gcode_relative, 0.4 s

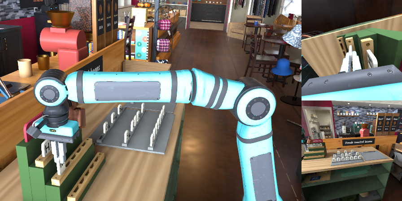R 600 452 145, 3 -4 -100, 91 41 1, 7. Base. Camera -20 912 624, 52 -77 -36, -82 -57 5

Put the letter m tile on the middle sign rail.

G91 G1 X0.8 Y-2.1 Z-7.9 A1.9 B1.1 C0.0 S0.0
